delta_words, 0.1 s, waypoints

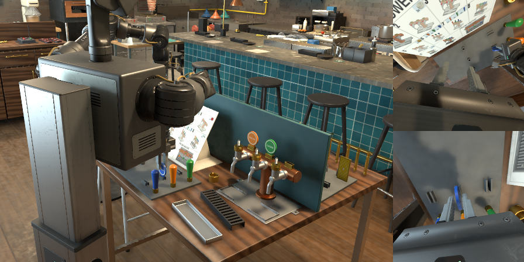R -132 745 1505, 0 100 0, 80 0 60, 20. L -152 506 1728, 0 100 0, -10 0 -99, 44. Base. Camera 817, 1 36 93, 100 -2 0

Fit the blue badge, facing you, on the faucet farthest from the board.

R right 0 cw 1 close 20 L right 1 up 1 cw 1 B500500500
